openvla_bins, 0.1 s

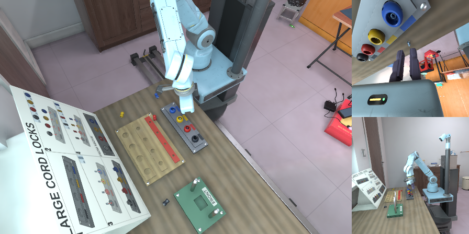R 48 -48 796, 20 52 83, -5 -84 54, 13. Base. Camera 695, 4 -53 -85

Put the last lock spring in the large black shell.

128 128 128 128 128 128 46 128 128 128
